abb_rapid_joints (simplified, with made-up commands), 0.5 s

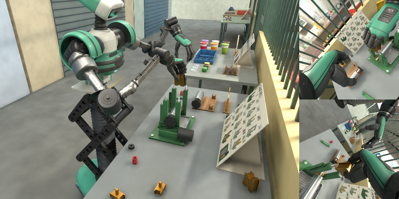R joints 52 26 -47 114 66 -68 -33, 439 65 273, 37 22 -90, -7 98 21, 23, tips 15 27 124, 21 66 125, 4 65 126, -13 65 122, -28 63 109. L joints 40 54 -11 130 66 -98 25, 422 221 335, 1 -1 -100, -94 34 -1, 62, tips 15 -8 124, 21 -86 126, 4 -85 126, -12 -86 122, -28 -90 109. Torso joints 316. Base. Camera 708 -1060 706, -32 84 -44, 93 36 -1
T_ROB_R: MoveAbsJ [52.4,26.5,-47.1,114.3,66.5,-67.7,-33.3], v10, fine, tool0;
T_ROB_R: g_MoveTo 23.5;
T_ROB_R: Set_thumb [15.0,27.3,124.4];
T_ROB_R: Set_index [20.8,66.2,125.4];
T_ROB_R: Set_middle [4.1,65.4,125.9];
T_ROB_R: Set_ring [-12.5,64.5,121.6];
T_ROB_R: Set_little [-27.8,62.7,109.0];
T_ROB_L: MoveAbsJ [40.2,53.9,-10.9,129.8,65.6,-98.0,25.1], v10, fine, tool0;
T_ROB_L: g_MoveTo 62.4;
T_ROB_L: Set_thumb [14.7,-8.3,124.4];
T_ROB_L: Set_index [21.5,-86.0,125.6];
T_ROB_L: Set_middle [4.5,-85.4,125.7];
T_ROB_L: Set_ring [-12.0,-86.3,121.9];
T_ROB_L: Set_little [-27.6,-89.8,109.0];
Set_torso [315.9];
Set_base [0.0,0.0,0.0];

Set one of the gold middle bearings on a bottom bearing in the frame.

T_ROB_R: MoveAbsJ [51.0,26.9,-47.7,114.2,65.8,-66.5,-34.0], v30, fine, tool0;
T_ROB_R: g_MoveTo 8.2;
T_ROB_R: Set_thumb [14.0,51.8,116.3];
T_ROB_R: Set_index [20.3,53.1,121.4];
T_ROB_R: Set_middle [3.9,57.3,122.8];
T_ROB_R: Set_ring [-12.3,60.9,120.7];
T_ROB_R: Set_little [-27.8,63.1,109.1];
T_ROB_L: MoveAbsJ [40.1,53.9,-10.8,129.9,65.6,-98.0,25.1], v10, fine, tool0;
T_ROB_L: g_MoveTo 62.3;
T_ROB_L: Set_thumb [14.7,-8.6,124.4];
T_ROB_L: Set_index [21.5,-85.8,125.7];
T_ROB_L: Set_middle [4.5,-86.1,125.7];
T_ROB_L: Set_ring [-12.0,-86.2,121.8];
T_ROB_L: Set_little [-27.6,-89.9,109.1];
